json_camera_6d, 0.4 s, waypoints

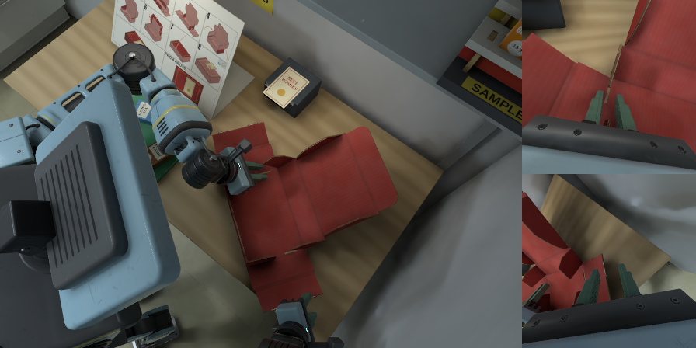R 105 294 873, 36 -15 92, 26 96 5, 34. L -3 -4 1056, 63 4 78, 36 87 -33, 22. Base. Camera 1003, 3 -37 -93
{"right": {"position": [0.105, 0.294, 0.873], "rotation": [0.896, -0.224, -0.384, 0.264, 0.963, 0.054], "gripper": 0.034}, "left": {"position": [-0.003, -0.004, 1.056], "rotation": [0.691, -0.490, -0.532, 0.362, 0.871, -0.332], "gripper": 0.022}, "base": [0.000, 0.000, 0.000]}

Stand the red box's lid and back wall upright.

{"right": {"position": [0.114, 0.233, 0.832], "rotation": [0.856, -0.306, -0.416, 0.259, 0.951, -0.166], "gripper": 0.030}, "left": {"position": [-0.004, -0.005, 1.060], "rotation": [0.682, -0.493, -0.541, 0.372, 0.870, -0.324], "gripper": 0.030}, "base": [0.000, 0.000, 0.000]}
